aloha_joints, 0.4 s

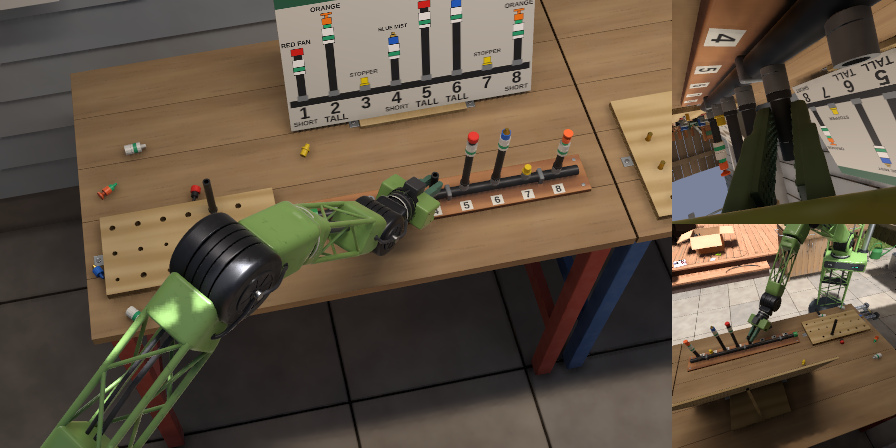R joints 18 60 79 -7 -21 5, 1176 -351 65, 85 -23 -47, 26 97 0, 14. Torso joints 641. Base. Camera 136 -607 1736, 45 21 -87, 40 -92 -1
[0.314, 1.054, 1.380, -0.121, -0.374, 0.088, 0.13, 0.641, 0.000, 0.000, 0.000]

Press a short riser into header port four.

[0.313, 1.052, 1.382, -0.114, -0.368, 0.078, 0.30, 0.641, 0.000, 0.000, 0.000]
